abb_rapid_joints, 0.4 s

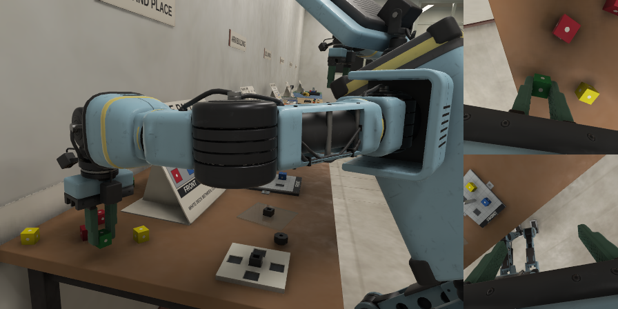R joints 154 57 -81 112 -58 115 -117, 393 -286 331, 0 0 -100, 0 -100 0, 110. L joints 118 84 -91 89 89 -84 8, 452 584 42, 1 1 -100, 5 -100 -1, 24. Torso joints 329. Base. Camera -92 866 352, 62 -75 -24, -76 -65 5
T_ROB_R: MoveAbsJ [154.1,57.5,-80.7,111.8,-58.0,115.2,-116.8], vmax, fine, tool0;
T_ROB_R: g_MoveTo 110.0;
T_ROB_L: MoveAbsJ [118.3,83.9,-91.0,89.2,89.0,-84.3,8.0], vmax, fine, tool0;
T_ROB_L: g_MoveTo 24.0;
Set_torso [329.4];
Set_base [0.0,0.0,0.0];

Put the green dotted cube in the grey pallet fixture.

T_ROB_R: MoveAbsJ [154.1,57.5,-80.8,111.8,-58.0,115.2,-116.8], vmax, fine, tool0;
T_ROB_L: MoveAbsJ [118.0,90.8,-88.2,109.6,88.4,-87.0,25.7], vmax, fine, tool0;
T_ROB_L: g_MoveTo 0.0;
Set_base [-0.3,0.1,0.0];
